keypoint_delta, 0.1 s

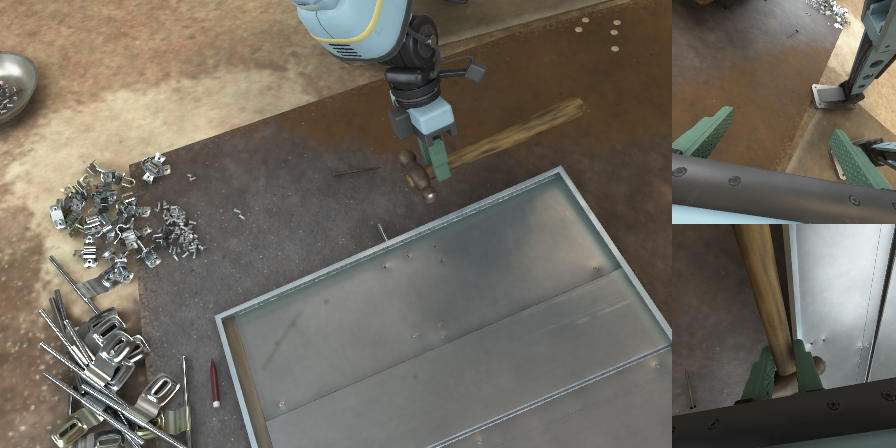R 55 949 802, 19 94 -27, 36 -32 -87, 22. L 347 862 1189, -68 64 -35, -60 -23 76, 110. Camera 1103, -8 80 60, 100 10 0

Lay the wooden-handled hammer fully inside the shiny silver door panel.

R474494456510492482493506520
